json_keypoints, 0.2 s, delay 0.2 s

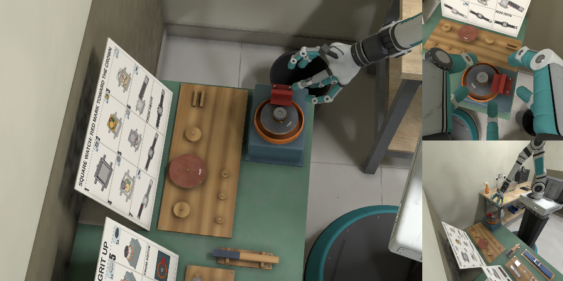R 466 -136 273, 70 31 -64, -15 -82 -55, 78, tips 0 -47 147, 44 -14 146, 27 38 147, -28 38 147, -44 -15 147. Base. Camera 349 761 1778, 16 -40 -90, -94 -35 -1
{"arm": {"points": [381.9, -173.1, 350.3, 473.7, -96.5, 300.4, 459.1, -176.4, 246.3], "thumb": [0.0, -46.8, 146.5], "index": [44.4, -14.5, 146.5], "middle": [27.4, 38.1, 146.8], "ring": [-27.6, 37.7, 146.7], "little": [-44.3, -14.5, 146.8]}, "base": [0.0, 0.0, 0.000]}

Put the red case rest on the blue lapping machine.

{"arm": {"points": [372.1, -174.4, 350.2, 467.5, -96.2, 310.4, 457.3, -174.2, 252.5], "thumb": [0.0, -46.9, 147.1], "index": [44.3, -14.1, 146.7], "middle": [27.6, 38.4, 146.9], "ring": [-28.0, 38.3, 146.8], "little": [-44.3, -14.5, 147.0]}, "base": [-0.1, 0.0, 0.000]}
